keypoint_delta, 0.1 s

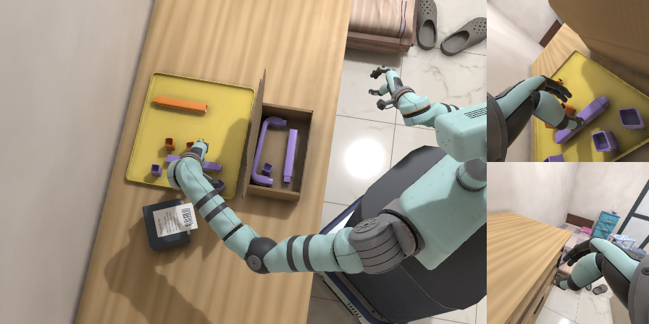R 340 1636 746, -51 83 24, 20 -15 97, 33, tips 13 16 104, 18 62 105, 4 62 105. L -152 1697 540, 0 100 0, -16 0 -99, 43, tips 13 -11 105, 18 -67 105, 4 -67 105. Base. Camera 2567, -2 95 30, 100 2 0

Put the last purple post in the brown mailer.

R500500500499501496501499505t500500500i500500500m500500500 L501505501499500500500500500t500499500i500500500m500499500 B500500500
